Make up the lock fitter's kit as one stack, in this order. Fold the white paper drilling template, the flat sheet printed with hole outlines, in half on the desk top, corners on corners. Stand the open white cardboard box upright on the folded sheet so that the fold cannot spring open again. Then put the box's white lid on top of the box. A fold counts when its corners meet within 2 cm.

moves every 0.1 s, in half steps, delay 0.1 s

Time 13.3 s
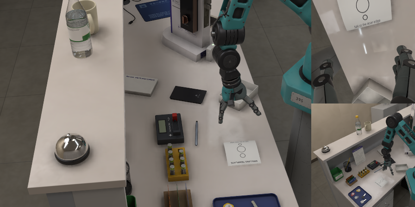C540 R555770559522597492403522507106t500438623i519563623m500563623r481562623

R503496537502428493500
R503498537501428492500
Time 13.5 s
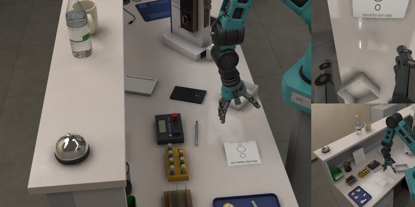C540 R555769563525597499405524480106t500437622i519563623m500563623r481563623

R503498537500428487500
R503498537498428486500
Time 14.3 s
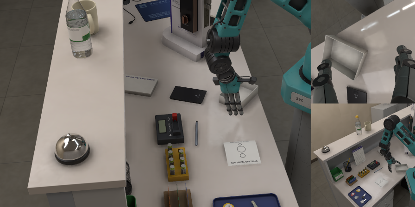C540 R557768581537589528482537409106t500436622i519562623m500563623r481563623

R504498541488436465500
R504498541488438465500
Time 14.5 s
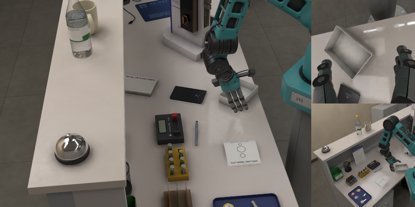C540 R557768586540585534509533406106t500436622i519562623m500563623r481563623

R504498541486438462500
R504498541486440459500
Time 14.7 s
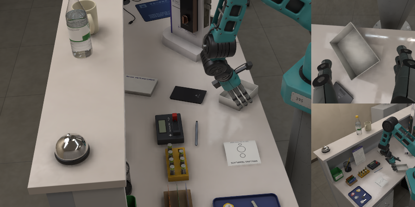C540 R558768590543581540536526410106t500436622i519562623m500563623r481563623

R503498540487442461500
R503498537489446462500
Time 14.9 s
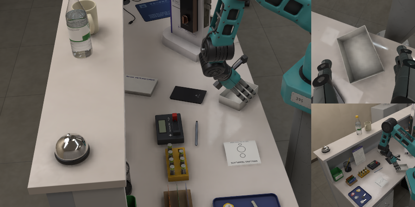C540 R558767595545576546558514420106t500436622i519562623m500563623r481563623

R505500530491458468500
R503500521493470477500
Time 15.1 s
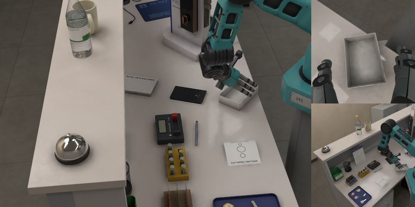C540 R558767599546572552574502433106t500436622i519562623m500563623r481563623

R501500510496484490500
R500500503
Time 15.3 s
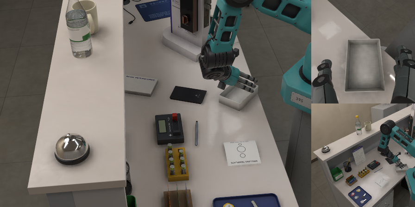C540 R559767601546570555580495440106t500436622i519562623m500563623r481563623

hold
R500500500500500500500
R502504499t500502500i500498500m500498500r500498500
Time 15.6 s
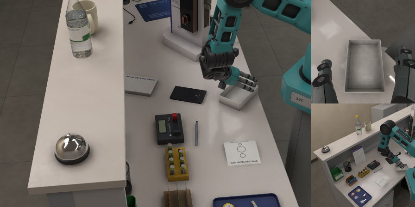C540 R559767602546570556580495440106t500436622i519562623m500563623r481563623

R507522502t500505500i500495500m500494500r500495500
R510542505t500508500i500492500m500492500r500492500
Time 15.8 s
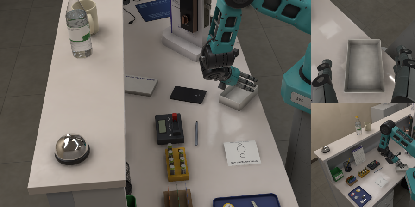C540 R559769602546569556580495441106t500438622i519560624m500560624r481560623

R508552503t500510500i500491500m500490500r500490500
R504550502t500511499i500490499m500490499r500489499
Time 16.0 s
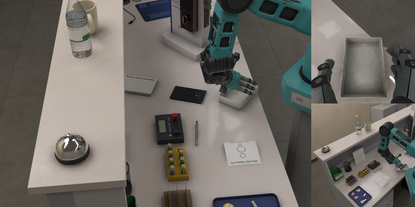C540 R560774602546569556580495440098t500442622i519556624m500556624r481556624

R503542500t500509499i500492499m500492499r500495499
R500534500t500506500i500497500m500497500r500497500
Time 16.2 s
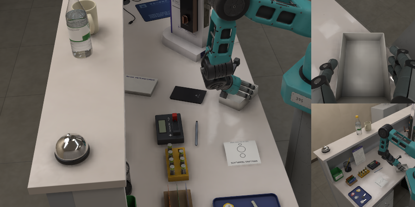C540 R560779602546569556580495440086t500448622i519549623m500549624r481549623

R500520500t500496500m500499500r500499500
Rt500500502i500499501m500496501r500497501
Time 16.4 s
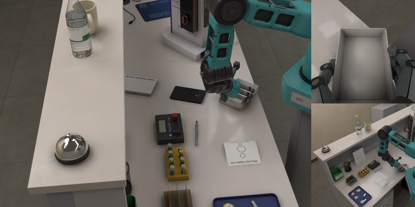C540 R560782602546569556580495440087t500448621i519548623m500550623r481549623

Rt500504502i500496501m500494501r500495501
Ri500497501m500496501r500496501
Rt500508501i500495500m500494500r500495500
Rr500495500
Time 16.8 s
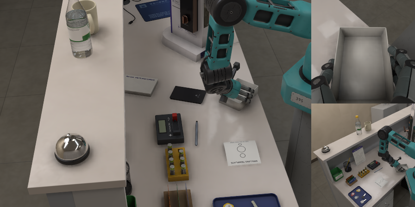C540 R561782602546569555580495440087t500447622i519548624m500549623r481548623

R500496500
R499470496500504500500t500506501m500494501r500495501
R497444487500510500500
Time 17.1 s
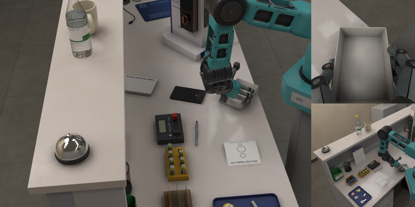C540 R560782602546569555580495440086t500448622i519547623m500549623r481548623

R493444456500532500500
R489458423500556500500
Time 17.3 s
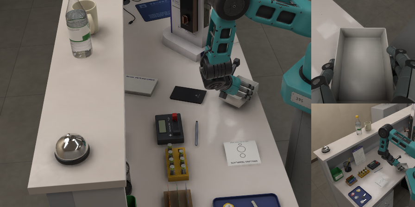C540 R560774599550570552576495435086t500448622i519545623m500549623r481548623

R485478410500570500500
R485494412500574500500
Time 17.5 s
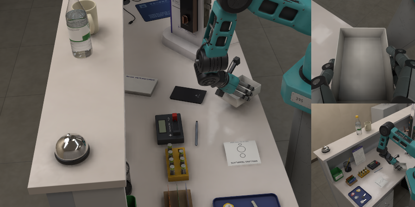C540 R559771592558570543563495423086t500448622i519545623m500549623r481548623

R487500418502576499500
R489502423500576500500
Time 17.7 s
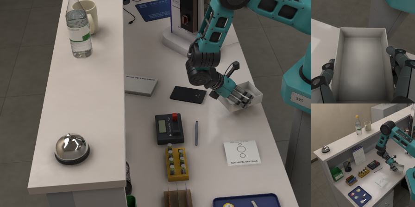C540 R558770582567570525540495408086t500448622i519545623m500549623r481548623

R490502427500576500500
R491502431499578498500
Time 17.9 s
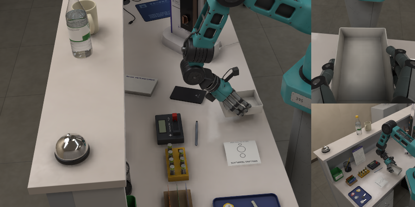C540 R557770573571570506513495401086t500448622i519545623m500549623r481548623

R491502434497578500500
R493502434498578501500
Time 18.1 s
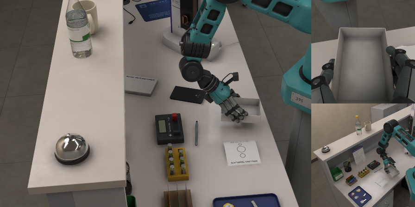C540 R556770565570570486484496401086t500448622i519545623m500549623r481548623

R493502434500576500500
R493500434499578498500
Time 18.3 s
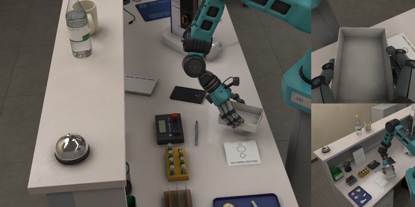C540 R556771558563570466457495410086t500448622i519545623m500549623r481548623

R495500436497578500500
R495500436498576501500
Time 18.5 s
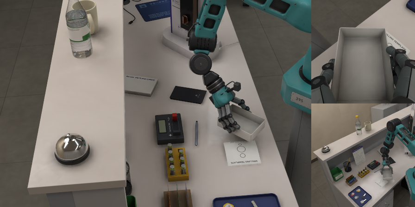C540 R555771550551570449433495426086t500448622i519545623m500549623r481548623

R496502435500576500500
R496502437500572500500
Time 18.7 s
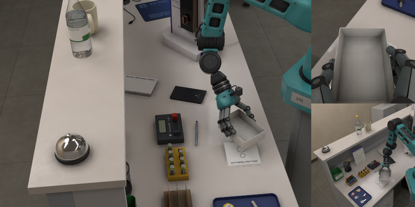C540 R554771543534570437415495448086t500448622i519545623m500549623r481548623

R497500450500556500500
R498500467500538500500
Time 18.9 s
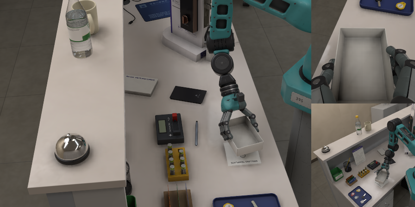C540 R553771535516570430404495473086t500448622i519545623m500549623r481548623

R500500484500522500500
R500500494
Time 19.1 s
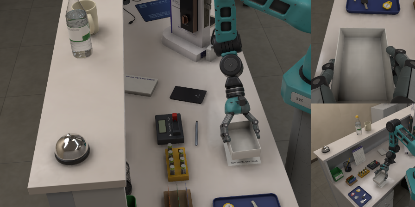C540 R553771531505570428401495488086t500448622i519545623m500549623r481548623

hold
hold
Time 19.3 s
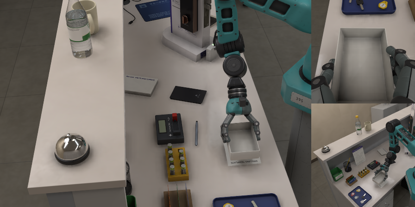C540 R553771531502570428400495492086t500448622i519545623m500549623r481548623

R501520502491500502500
R504538502484502503500
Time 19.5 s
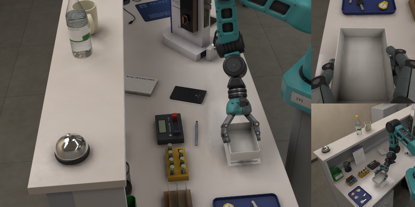C540 R553771531502570428400495492086t500448622i519545623m500549623r481548623

R503540503487502503500
R503534503491500502500
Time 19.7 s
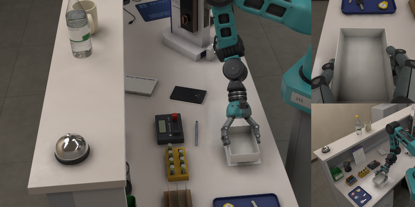C540 R553775531501565424400494493086t500448622i519545623m500549623r481548623

R503528500494500500500
R502518499497500500500
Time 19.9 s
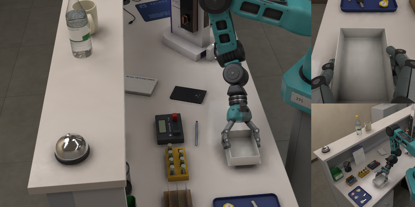C540 R554779531501563422401493493086t500448622i519545623m500549623r481548623

R501508502
hold
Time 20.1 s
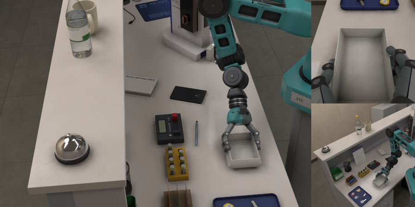C540 R554781531501562421401493493086t500448622i519545623m500549623r481548623

Ri500499500m500493501r500495500
hold
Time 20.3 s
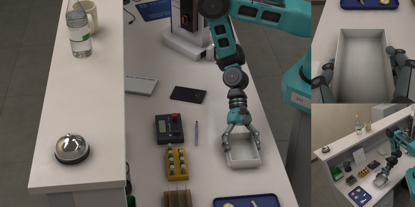C540 R554781531501562421401493493086t500448622i519544623m500549623r481548623

Rt500504501i500501500m500495501r500496500
Rt500501500i500501500m500498500r500499500
Rt500499500m500501500r500500501
Rr500501500
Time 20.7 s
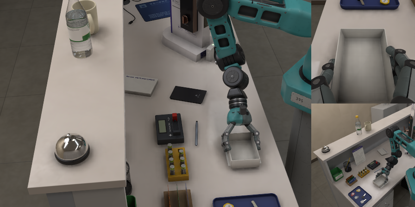C540 R554781531501562421401493493087t500448622i519545623m500549623r481548623

Rt500499500i500501500m500501500
Rt500499500i500502500m500501500r500501500
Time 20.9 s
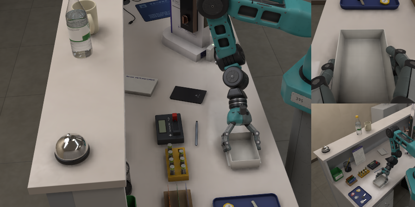C540 R554781531501562421401493493089t500446622i519545623m500551623r481549623

Rt500497500i500504500m500503500r500503500
Rt500493500i500509500m500506500r500507500
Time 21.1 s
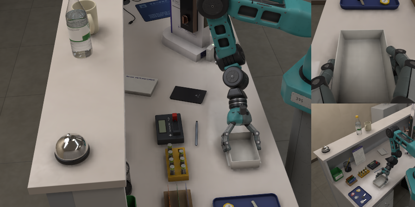C540 R554781531501562421401493493090t500446622i519546623m500551623r481550623

Rt500493500i500513500m500508500r500509500
Ri500510500
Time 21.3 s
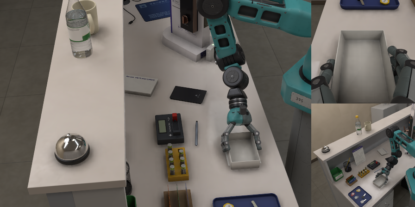C540 R554781531501562421401493493095t500443622i519549624m500554623r481553623

Rt500498500
Ri500502500
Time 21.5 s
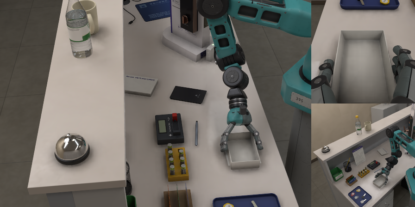C540 R554781531501562421401493493105t500439622i519558623m500559623r481559623

R500496500
R500472500
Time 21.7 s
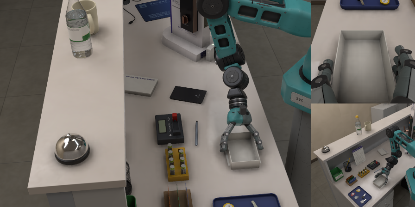C540 R554781531501562421401493493106t500439622i519560623m500560623r481560623

R500444500
R500438500
